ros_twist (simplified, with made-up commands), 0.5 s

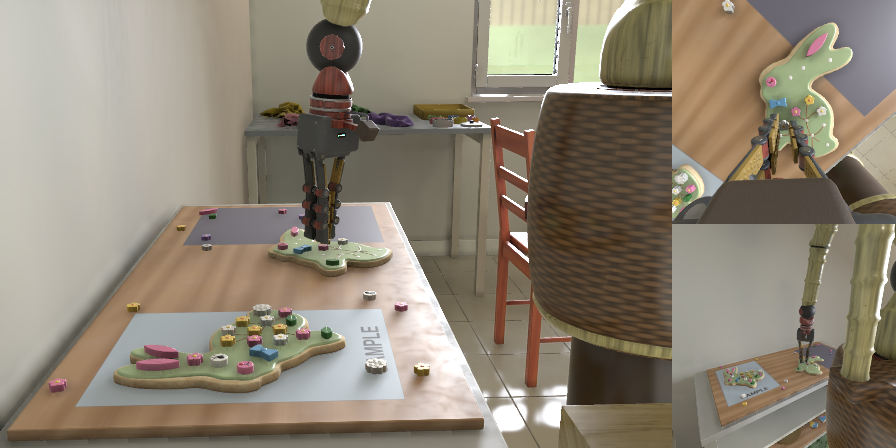R 504 101 70, 8 0 -100, -40 -92 -3, 15. Base. Camera 118 1092 353, 33 -91 -25, -94 -34 -1

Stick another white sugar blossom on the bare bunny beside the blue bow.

twist: {linear: {x: -0.003, y: -0.001, z: -0.039}, angular: {x: 0.01, y: 0.00, z: 0.05}}
gripper: {position: 0.010}
cmd_vel: {linear: {x: 0.000, y: 0.000}, angular: {z: 0.000}}
